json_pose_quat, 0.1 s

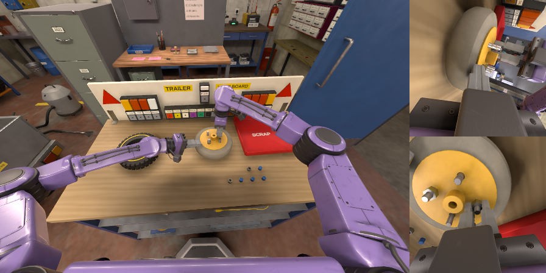R 600 -83 72, 0 0 -100, 98 -20 0, 16. L 538 27 67, 38 -85 -36, 14 -33 93, 0. Base. Head -1 48. Camera 127 -1 569, 67 -1 -74, -1 -100 0
{"right": {"position": [0.600, -0.083, 0.072], "rotation": [0.000, 0.775, 0.632, 0.001], "gripper": 0.016}, "left": {"position": [0.538, 0.027, 0.067], "rotation": [0.552, 0.808, 0.168, 0.117], "gripper": 0.000}, "base": [0.000, 0.000, 0.000], "head": [-0.014, 0.839]}

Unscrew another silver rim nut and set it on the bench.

{"right": {"position": [0.605, -0.083, 0.071], "rotation": [0.000, 0.571, 0.821, 0.001], "gripper": 0.000}, "left": {"position": [0.538, 0.027, 0.061], "rotation": [0.547, 0.812, 0.168, 0.115]}}
